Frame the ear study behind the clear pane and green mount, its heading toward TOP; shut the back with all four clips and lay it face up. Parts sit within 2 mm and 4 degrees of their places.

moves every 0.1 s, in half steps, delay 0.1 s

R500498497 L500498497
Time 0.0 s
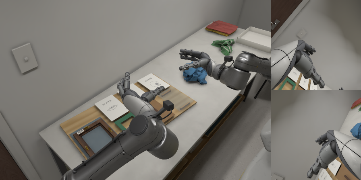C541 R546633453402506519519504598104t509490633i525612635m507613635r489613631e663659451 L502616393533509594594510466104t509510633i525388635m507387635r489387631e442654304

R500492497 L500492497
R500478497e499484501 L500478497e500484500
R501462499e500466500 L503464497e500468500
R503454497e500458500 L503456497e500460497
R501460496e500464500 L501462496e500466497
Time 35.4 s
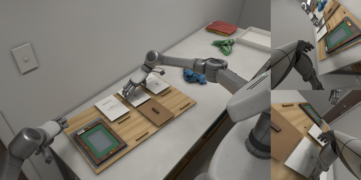C541 R495719498488599510423497436104t507475626i525627626m506627627r488627622e592663471 L406691395466589529451509413104t507526626i525371625m507371625r489371621e431625279

R497528503487500487500
R500530500494500494500
R503530500
R503524500501500499500
R503514497
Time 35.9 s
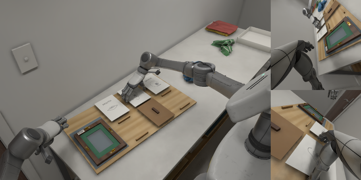C541 R494726498498600499423498437104t507475626i525627626m506627627r488627622e579665467 L406691394466589529451509413104t507526626i525371625m507371625r489371621e431625279

hold
hold
Rt500501500i500497502m500499501r500499501
Rt501505501i500494504m500495504r500496503
Rt501508503i500491506m500492506r500492506
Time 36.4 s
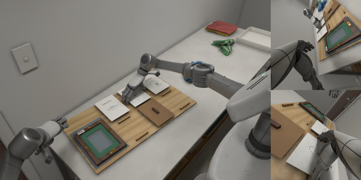C541 R494728498498600500423498436104t507476626i525626627m506626627r488627623e579666466 L406691394466589529451509413104t507526626i525371625m507371625r489371621e431625279

Rt501510505i500490506m500490506r500490507
Rt501506504i500494503r500489506
Rt500501500m500499500r500499500
R503502500t500509502i500493502m500499499r500498500
Rt500517504i499491502m500498499
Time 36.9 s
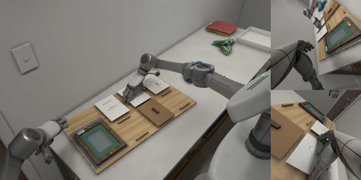C541 R494728498498600500423498436104t507478627i525619631m506618633r488619629e579666466 L406691394466589529451509413104t507526626i525371625m507371625r489371621e431625279

R503498497t500517505i499490503m500496500r500498500
R503488497t499515504i499489504r500497501
R503474497t499514504m500495501
R501458499t499515504r500498501
R503450497t499515504r500497501
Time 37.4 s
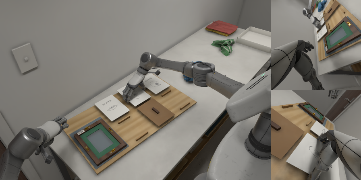C541 R495725498498600500423498436104t508481628i525620631m506619632r488620628e579665467 L406691395466590529451509413104t507526626i525371625m507371625r489371621e431625279

R503456497t499515504
R503468497t499515504
R501484499t499515504
R501492499t499515504
Rt499515504
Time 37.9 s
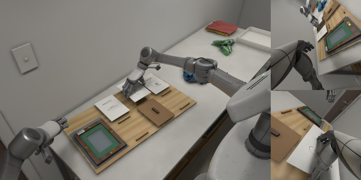C541 R494718498498600500423498436104t508481628i525620631m506619632r488620628e581660469 L406691394466589529451509413104t507526626i525371625m507371625r489371621e431625279

Rt499515504
R503496497t499515504 L503496500
R500490494493504501500t499515504 L507494507501498493500
R496480490487508504500t499515504 L514492517503498483500
R490472487480512505500t499515504 L521490527506496475500
R486464483474514505500t499515504 L524486536507494468500
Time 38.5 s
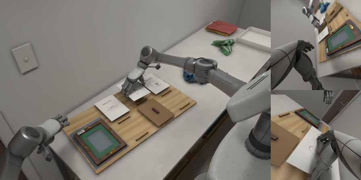C541 R493715497496600494421493439104t508481628i525620631m506619632r488620628e581661469 L408690397473592529453514413104t507526626i525371625m507371625r489371621e430626280

R485460479470516507500t499515504 L526486538507494465500
R486460477472518508500t499515504 L528484540509494463500
R488460479472518508500t499515504 L528486540509494463500
R488458479469518508500t499515504 L528486540509492463500
R485458476469516508500t499515504 L528486540508492462500
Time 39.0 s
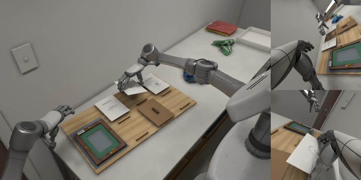C541 R489705491488595470414475456104t508481628i525620631m506619632r488620628e582662468 L416687407501594535466533412104t507526626i525371625m507371625r489371621e429633287

R485460476469516508500t499515504 L528488540508494462500
R486462477470518510500t499515504 L526486538509494463500
R486462477470518510500t499515504 L529490539509494463500
R486460477469518508500t499515504 L529488539509492463500
R486460477469518508500t499515504r500498501 L528488540509492463500
